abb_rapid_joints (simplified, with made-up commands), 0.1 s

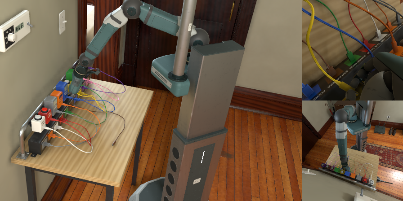R joints -58 63 87 6 -93, 422 500 127, 69 -2 -73, -57 60 -56, 0, tips 18 36 106, 19 56 108, 6 45 63. Torso joints 857. Base. Camera -1180 1057 1216, 69 -46 -55, -49 -86 11
MoveAbsJ [-58.2,63.3,87.1,5.8,-92.6], v10, fine, tool0;
g_MoveTo 0.0;
Set_thumb [18.0,35.9,106.1];
Set_index [18.9,55.6,108.0];
Set_middle [6.3,45.1,62.7];
Set_torso [856.9];
Set_base [0.0,0.0,0.0];

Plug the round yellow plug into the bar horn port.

MoveAbsJ [-58.1,63.2,86.9,6.0,-92.1], v40, fine, tool0;
Set_thumb [19.1,46.7,100.2];
Set_index [20.7,45.6,102.1];
Set_middle [6.6,45.0,62.1];
